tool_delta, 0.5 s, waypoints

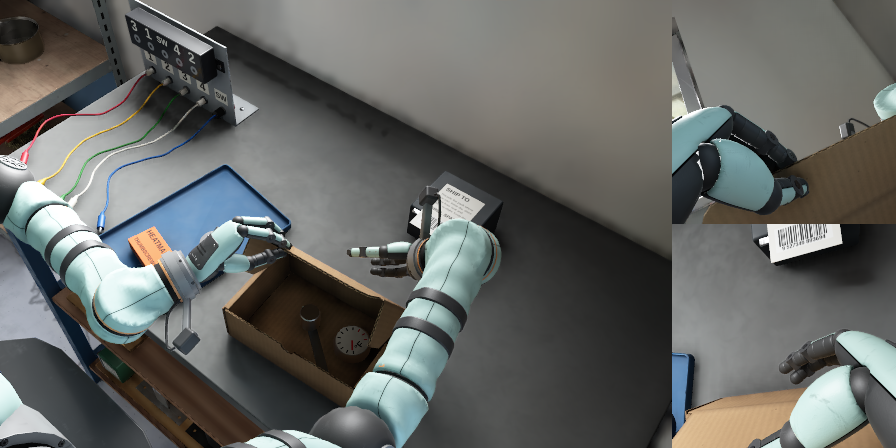R 55 801 609, -89 37 28, 45 82 35, 70, tips 13 -2 105, 18 80 106, 3 80 105. L -63 683 537, 83 47 32, -31 84 -45, 0, tips 14 -34 104, 18 -45 105, 4 -43 105. Base. Camera 928, 1 76 65, 100 -1 0

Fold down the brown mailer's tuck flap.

R494506535514495502499t500500500i500500500m500500500 L500500500t501482492i498513495m500508495 B500500500
